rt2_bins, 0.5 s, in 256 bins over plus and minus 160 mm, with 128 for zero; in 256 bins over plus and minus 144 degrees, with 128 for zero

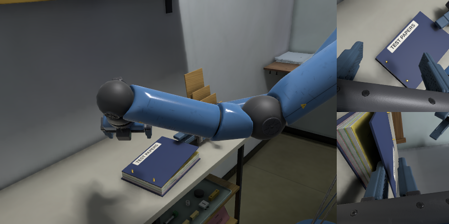R 615 195 855, 34 93 -11, 2 11 99, 21. L 671 392 975, 33 -61 -72, -90 -43 -5, 94. Base. Camera 261 955 1336, 42 -81 -41, -90 -43 -5

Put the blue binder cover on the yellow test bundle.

0 129 127 127 120 132 128 199 128 128 128 128 128 128 0 128 128 128
